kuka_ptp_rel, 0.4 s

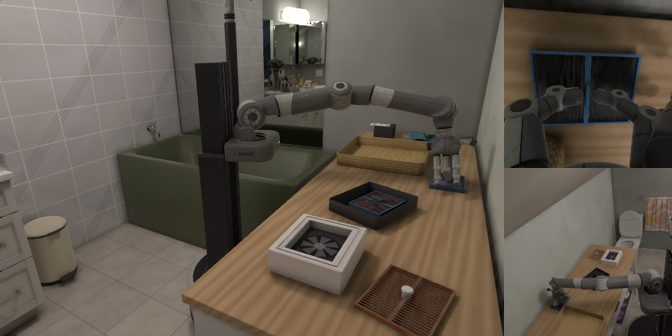R joints -19 77 -57 42 28 81 71, 863 -26 23, 17 -14 -98, -33 -94 8, 12, tips 0 -19 157, 30 124 157, 0 17 160, -30 123 159. Torso joints 685. Base. Camera 380 -1366 509, -22 92 -33, 97 22 -3

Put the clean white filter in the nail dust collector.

GRIP(0.0)
SET_thumb({thumb_x 0.0, thumb_y 5.2, thumb_z -0.6})
SET_middle({middle_x 0.0, middle_y -6.3, middle_z 0.1})
